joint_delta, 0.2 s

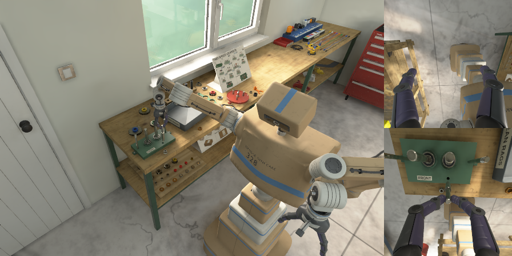R joints 131 25 92 93 67 33 -35, 209 -641 178, 0 0 -100, -100 0 0, 7, tips 0 -12 145, 0 12 146. L joints 165 23 -133 98 -84 61 -129, 329 281 366, 0 0 -100, 0 -100 0, 126, tips 0 75 146, 0 -74 147. Torso joints 451. Base. Camera 836 300 1151, -51 -55 -66, -73 68 0

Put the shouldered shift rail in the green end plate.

R501500499500500501501493t500509496i500485494
